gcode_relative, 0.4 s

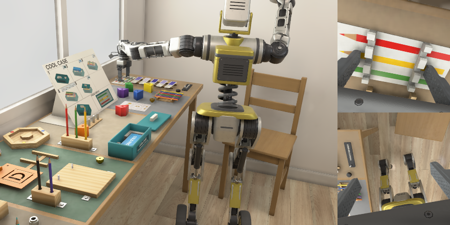R 401 -39 399, 0 0 -100, 0 -100 0, 110. L 420 618 18, 0 0 -100, 97 -25 0, 100. Base. Camera -1757 177 654, 93 6 -36, 9 -99 6

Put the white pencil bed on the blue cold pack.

T2 G91 G1 X-0.1 Y0.2 Z-0.9 A0.2 B0.2 C0.1 S75.3
